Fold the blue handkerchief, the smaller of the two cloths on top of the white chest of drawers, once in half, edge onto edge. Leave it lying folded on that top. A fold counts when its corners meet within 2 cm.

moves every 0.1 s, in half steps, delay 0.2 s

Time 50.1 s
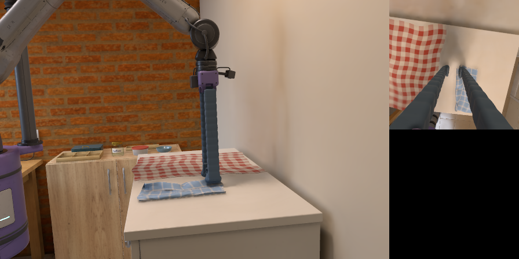C508 R510572494500600500514500401046e421405500

R499486501
R498476504
R498464504
R500458503500500500521
R500456500
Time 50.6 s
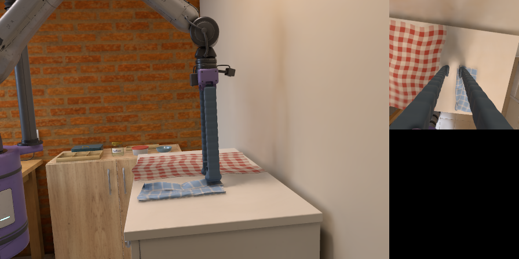C508 R510569494500600500514500401046e419403500

R499456499501500501540
R499446496501500501540
R502434493500500500540
R501426489500500500540
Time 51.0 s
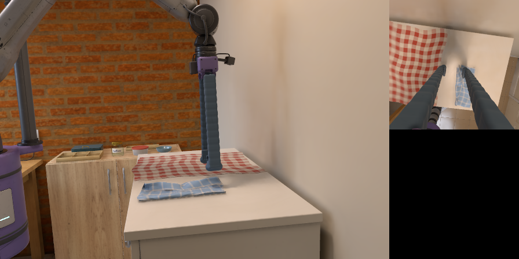C508 R510561494500600500514500401085e417401500

R499428487500500500540
R501444486499500501529
R502460490
R500478497
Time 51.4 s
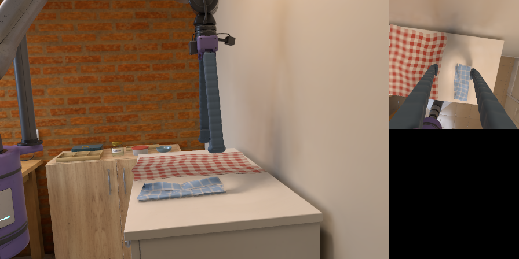C508 R511546491501600500514500401158e411396499

R499492499
hold
hold
R478502496500500500487
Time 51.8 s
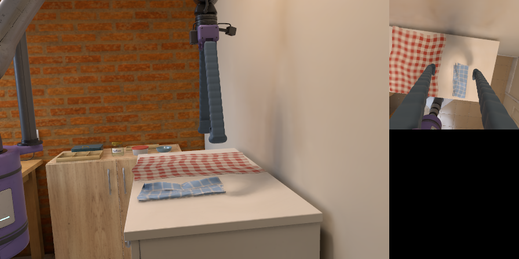C508 R511541490500600500514500401170e411396499

R452508492500500500463
R429512486
R413518484500500500467
R408526481
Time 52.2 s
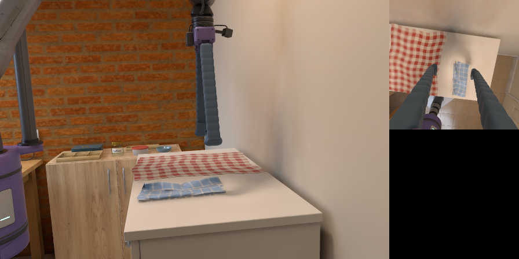C508 R506543489500600500514500401141e408393498

R406530479501500501466
R410536481
R413540481500500503466
R417548483
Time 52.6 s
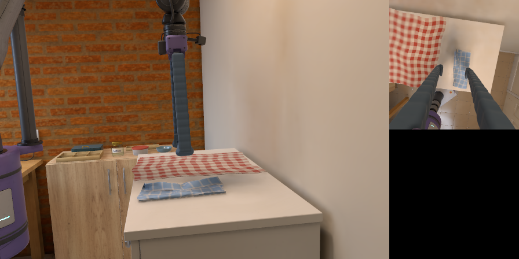C508 R487549484501600500514500401092e395385496

R423554483497498503479
R441548485
R461536492500500503500
R479530500
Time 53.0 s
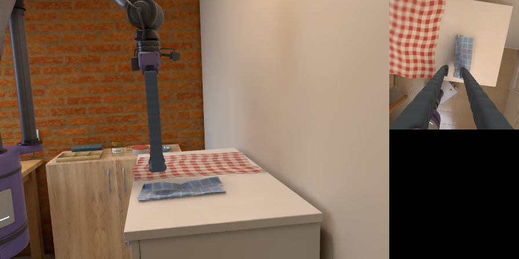C508 R467561480501600500515500401046e389381493

R491528508
R496518514
R495510518
R493508519
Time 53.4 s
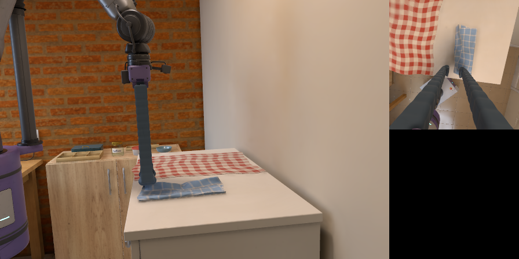C508 R463568480500600500515500401046e391382493

R495508521
R498506518
R498504515
R498502513
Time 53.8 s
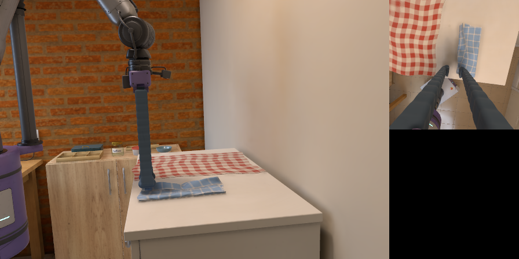C508 R462571484500600500515500401046e392383495

R498502510
hold
hold
hold
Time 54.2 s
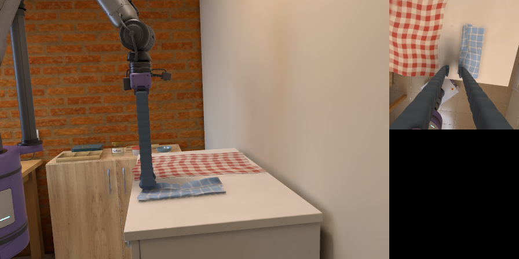C508 R462572486500600500515500401046e393383496

R499488501
R497476503
R497464503
R499456501500500500522
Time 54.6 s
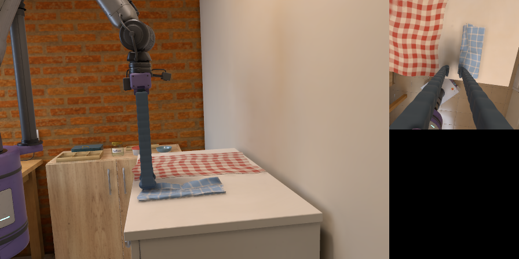C508 R462571487500600500515500401046e392383496

R500456500
R499456499500500500540
R495444494500500500540
R491428490500500500540
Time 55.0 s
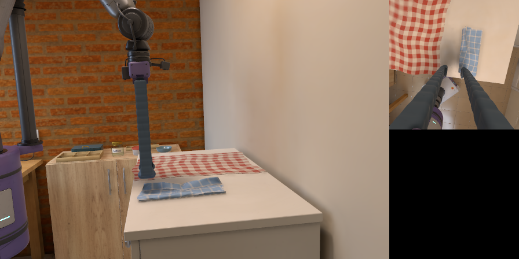C508 R461563487500600500515500401068e387380497

R485422486500500500540
R485428486499500501540
R488442487500500503536
R489460488
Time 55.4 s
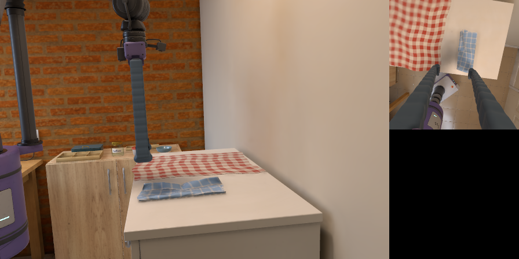C508 R459547484501600500515500401155e373373498

R493478493
hold
hold
hold
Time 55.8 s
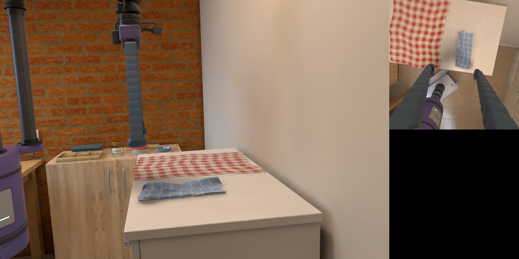C508 R458540482500600501515501401179e370372497

hold
hold
hold
hold
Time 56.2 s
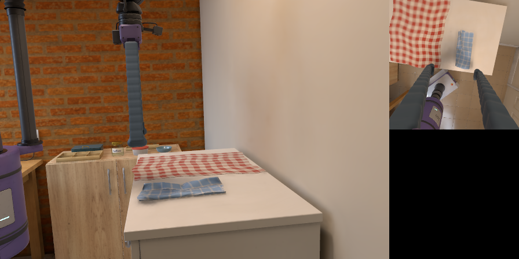C508 R458540482500600500515500401179e371372497

hold
hold
hold
hold
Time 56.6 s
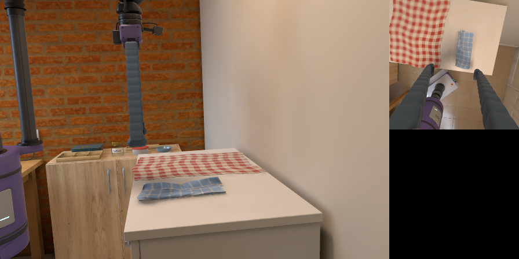C508 R458540482500600500515500401179e371372497

hold
hold
hold
hold
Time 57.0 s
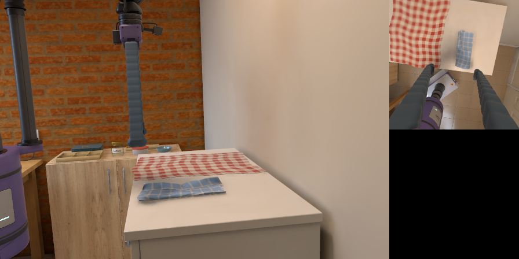C508 R458540482500600500515500401179e371372497

done
